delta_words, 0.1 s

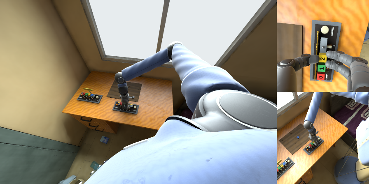R -118 841 468, 2 100 0, -16 0 -99, 17, tips 0 -21 158, 15 18 160, -15 18 160. Base. Head -30 53. Camera 1666, 0 80 60, 100 0 0

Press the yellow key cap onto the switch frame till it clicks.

R left 1 up 2 tipaway 0 close 1t500499500i500501500m500501500
